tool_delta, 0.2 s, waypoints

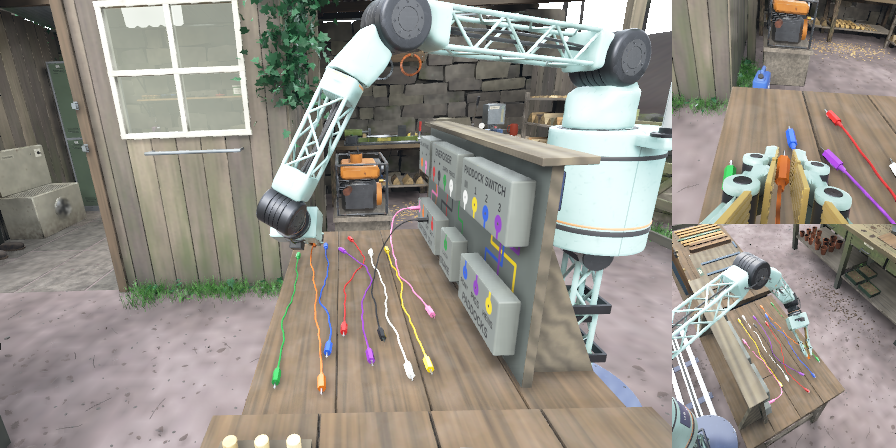R -84 416 1109, 14 52 84, 99 0 -16, 13. Camera 494, -1 32 95, 100 4 0

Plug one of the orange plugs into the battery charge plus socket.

R551458517487498508487
